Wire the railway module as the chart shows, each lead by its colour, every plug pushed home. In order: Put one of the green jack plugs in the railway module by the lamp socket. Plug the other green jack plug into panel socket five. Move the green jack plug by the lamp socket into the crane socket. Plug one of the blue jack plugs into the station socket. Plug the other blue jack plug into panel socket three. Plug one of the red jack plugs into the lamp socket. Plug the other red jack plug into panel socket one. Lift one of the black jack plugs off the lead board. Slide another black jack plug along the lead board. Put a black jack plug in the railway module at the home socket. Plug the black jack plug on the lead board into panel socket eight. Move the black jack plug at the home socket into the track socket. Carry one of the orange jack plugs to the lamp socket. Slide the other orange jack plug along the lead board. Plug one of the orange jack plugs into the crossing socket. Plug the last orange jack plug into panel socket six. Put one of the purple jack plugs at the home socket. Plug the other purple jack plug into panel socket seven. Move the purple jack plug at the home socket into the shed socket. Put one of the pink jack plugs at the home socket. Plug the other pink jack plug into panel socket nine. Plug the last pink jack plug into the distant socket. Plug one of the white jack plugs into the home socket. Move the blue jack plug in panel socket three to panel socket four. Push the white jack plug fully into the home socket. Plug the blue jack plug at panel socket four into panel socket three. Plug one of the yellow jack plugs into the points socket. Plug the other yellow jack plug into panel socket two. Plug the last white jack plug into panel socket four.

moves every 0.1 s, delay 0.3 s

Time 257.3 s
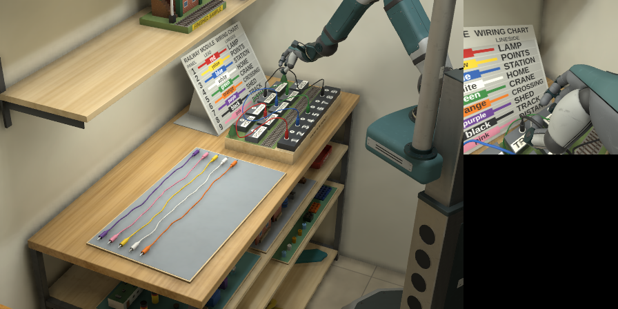C531 R544766835442582502490491599010t517529606i517565608m507543574e617659761

R467500436503477488500
R466502436503477489500
R466506436504476489500
R467513436504476490500
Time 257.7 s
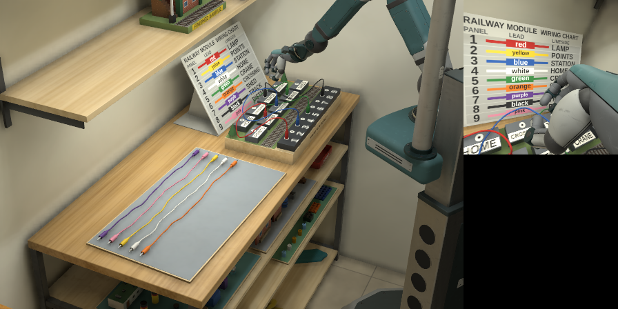C531 R533765809460591490459491591010t517529606i517565608m507543574e614656751

R468522439504477490500
R470530442504478491500
R474538448504481493500
R477544455504484495500
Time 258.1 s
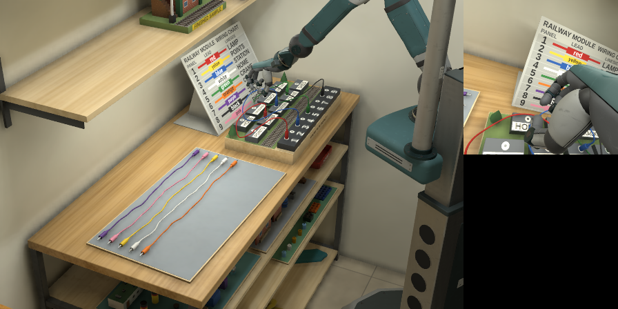C531 R521769785478597486430495571010t517529606i517565608m507543574e607658745

R483545466502488497500
R488545476501492498500
R492545483
R494543487500497500500
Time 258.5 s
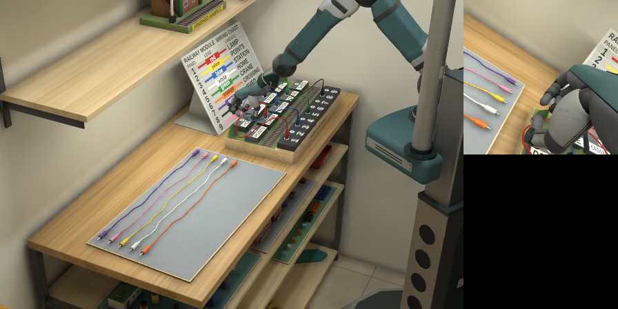C531 R511785766492599488414499551010t517529606i517565608m507543574e594667742

R497528492
R499511497
hold
hold
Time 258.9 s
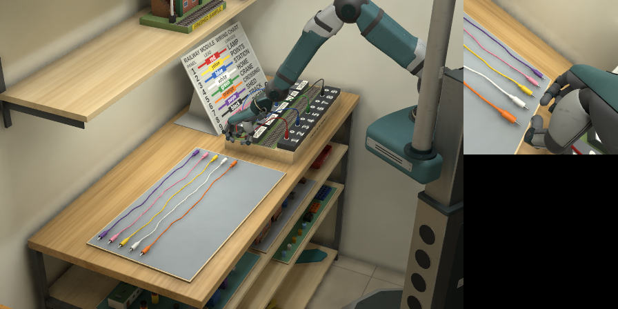C531 R508803759495599488411501545010t517529606i517565608m507543574e585678742

R498509492500499501500
R496518485500497500500
R496521486500497500500
R497519491
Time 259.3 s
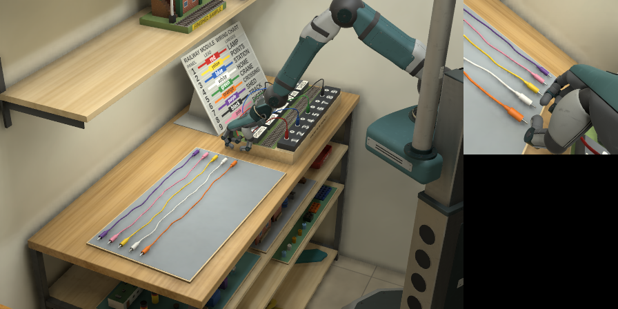C531 R508804759494599488411500545010t517529606i517565608m507543574e584679742

R500515495
R502512497
R504509497
R506507497500499500500
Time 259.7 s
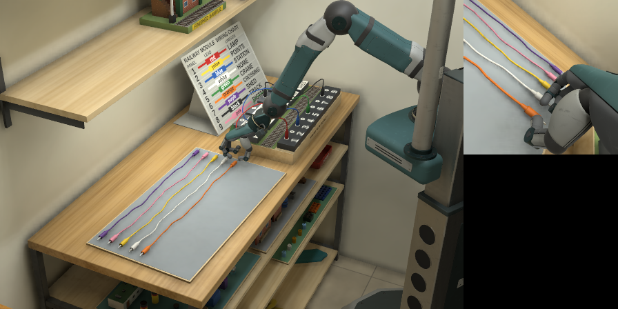C531 R507812754494599487409500542010t517529606i517565608m507543574e580685741

R505504498
hold
hold
hold
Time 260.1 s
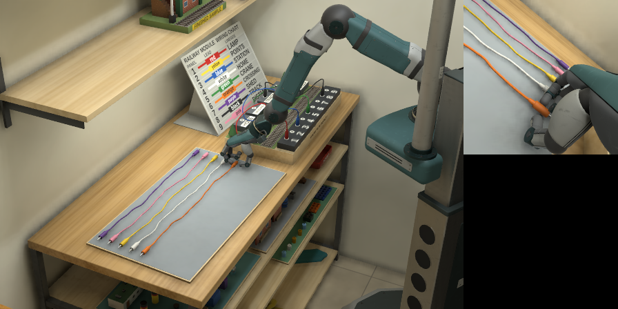C531 R508815753494599487409500542010t517529606i517565608m507543574e579686741

Rt501504500i501495500
hold
Ri500495500
Rt500502500i500495500
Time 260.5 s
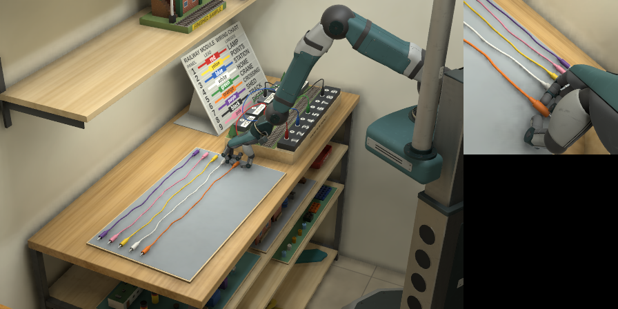C531 R508816753494599487409500542010t517529606i517565608m507543574e579686741

Rt500502500i501495500
Rt500498500i501495500
Rt500499499i500499499m500501499
Rm500501498
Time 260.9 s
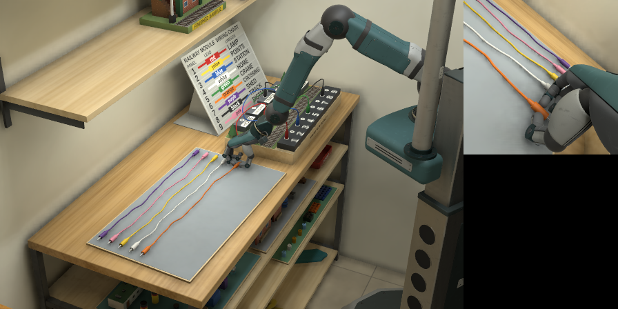C531 R508816753494599487409500542002t518534606i518558608m507543574e579686741

R500500500504494499500t500503499i500499499m500500497
R499500500512484497500
R499500499517476496500t500502500
R499500499520473496500m500500499
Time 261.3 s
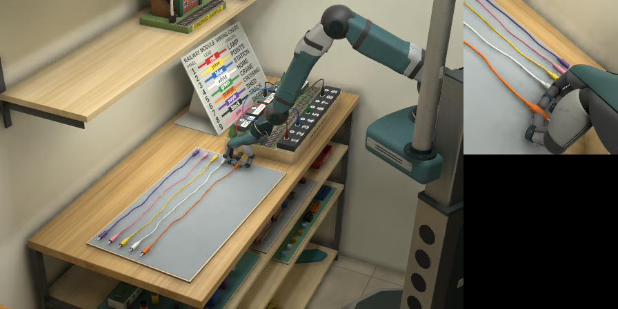C531 R509816753495599488409500541003t518532606i518557608m507544573e579686741

R500501499521472498500
R500501499521473500500
R500501499521474501500
R500501499522475503500
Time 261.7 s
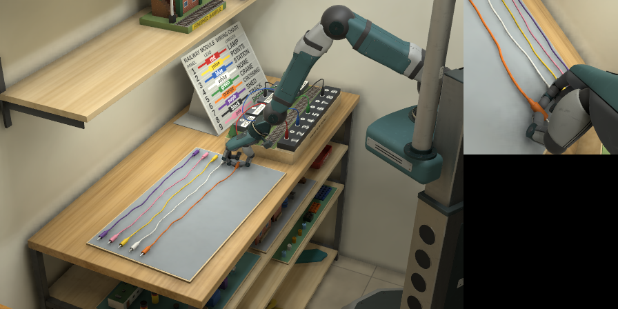C531 R508816753500599512400499508001t518534606i519557608m507543571e578686739

R501501499523476506500
R501501499524477509500
R501502499524480512500
R501502499524482514500
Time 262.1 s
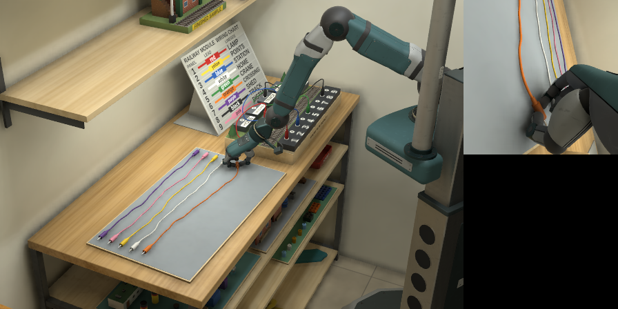C531 R507815754484589543406499466002t518534606i519557608m507543571e578687737

R502502499523485514500
R501502500520489514500
R501501500515493511500
hold
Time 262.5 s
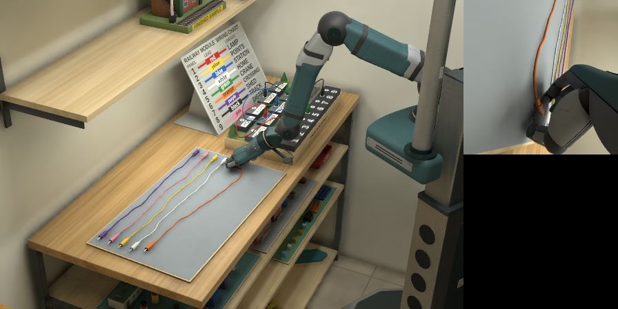C531 R507814754459568561417499445001t518534606i518557608m507543571e575692736

hold
hold
hold
R500492501t501502499i501497499m500500499
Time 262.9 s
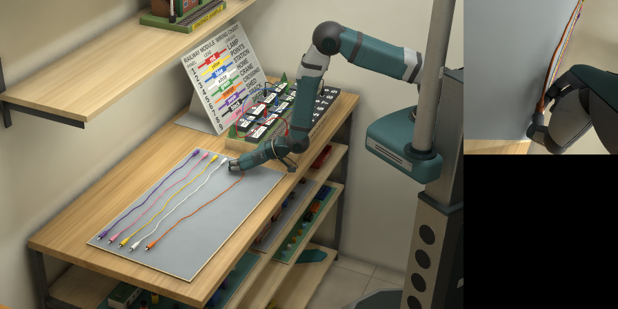C531 R506814754446552567422500437001t518534606i518557608m507543571e573697736

R500484501t501503498i501495498m500500497
R501479500i501496498
R503478501497502500500t500503499m500500497
R510471506489507501500m500500497
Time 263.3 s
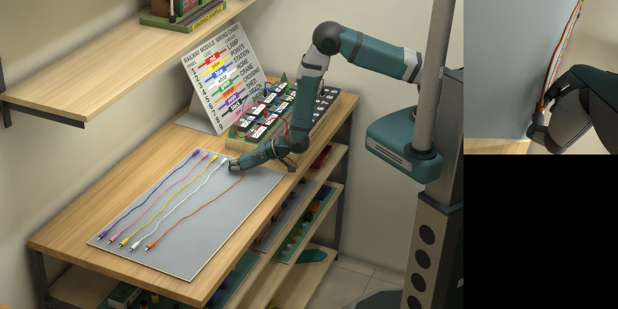C531 R506812755447552567422500438001t518534606i519557608m507544570e574694736

R518463511481512501500i500497499m500501498
R523459513477515502500
R524460514476517502500i500496498m500501499
R522464516476518502500t501504498m500500498
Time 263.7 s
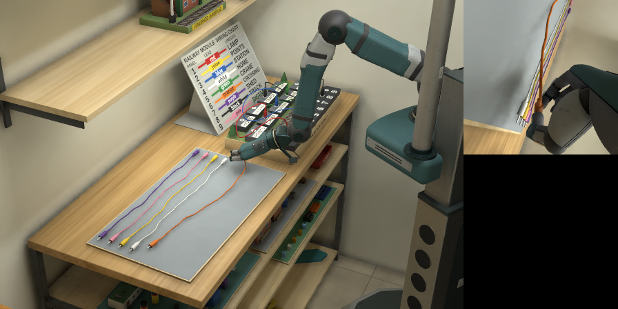C531 R509801756450558565418493443001t518534606i519557608m507544566e581681737

R521467519476519503500t501505497i501495497m500500498
R521471522477519503500t501506497
R520474525478520503500i501494497
R518477529479520504500t501507497
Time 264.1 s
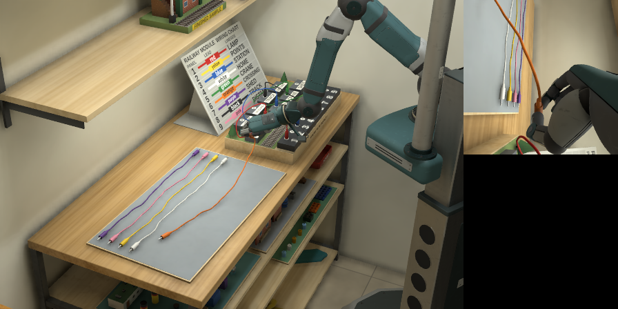C531 R519786761462577552408475470002t518534606i518556608m507545564e594666738

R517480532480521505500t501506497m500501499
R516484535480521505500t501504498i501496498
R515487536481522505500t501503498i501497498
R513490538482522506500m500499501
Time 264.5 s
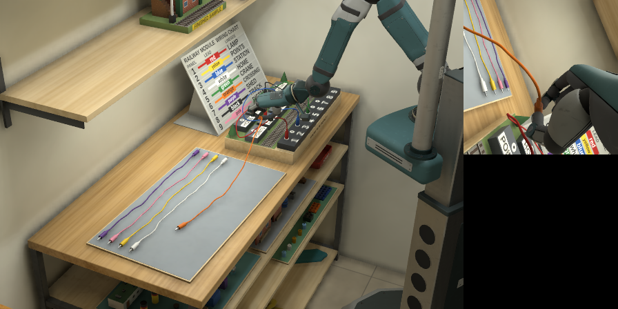C531 R527776770470589535406465507001t518534606i519556608m507545563e606657741

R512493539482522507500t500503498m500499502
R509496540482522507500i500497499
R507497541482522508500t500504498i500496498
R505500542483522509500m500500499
